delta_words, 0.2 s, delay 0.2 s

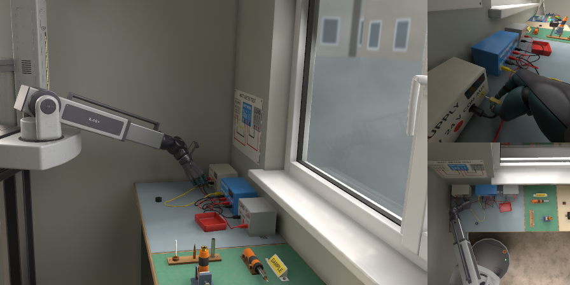R -12 640 1985, 48 82 32, 38 14 -91, 0, tips 17 37 122, 16 60 122, 7 32 71, -8 29 64, -17 31 57. Base. Camera 678, 1 22 98, 100 -4 0

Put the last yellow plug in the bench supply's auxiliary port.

R right 10 down 1t501508497i501494498m500500500r500500499l501500500
